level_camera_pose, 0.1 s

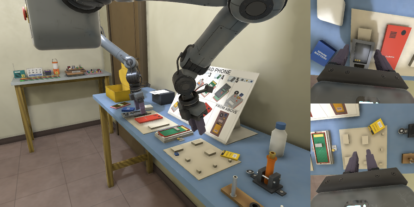R 157 331 725, 32 92 23, 59 0 -81, 26. L -99 416 1208, 16 98 7, 43 0 -90, 76. Base. Camera 1382, -1 30 95, 100 2 0
R539583431532592523559500419026 L475604552516598507543500410076 B500500500

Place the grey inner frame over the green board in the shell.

L475605552
